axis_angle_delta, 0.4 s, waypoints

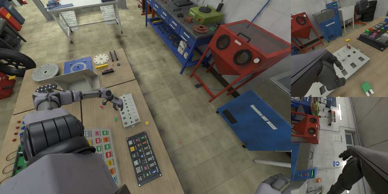R 509 -376 1269, 72 -62 -30, 67 53 52, 96, tips 15 -12 123, 26 105 124, 5 106 125, -16 106 122, -40 102 103. L 222 465 925, -29 -21 -94, -84 52 14, 12, tips 14 -27 124, 22 -65 126, 5 -44 74, -11 -40 66, -27 -37 59. Base. Camera 201 51 1763, 31 38 -87, 78 -63 0

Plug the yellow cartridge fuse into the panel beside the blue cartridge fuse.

right position: 0.0 0.0 0.0; thumb: 0.0 0.0 0.0; ring: 0.0 0.0 0.0
left position: -1.4 6.3 -0.5; rotation: -0.10 -0.25 -0.96 13.3; gripper: 1.1; thumb: 0.1 -0.1 0.0; index: 0.0 0.1 -0.1; middle: 0.0 0.0 0.0; ring: 0.0 0.0 0.0; little: 0.0 0.0 0.0
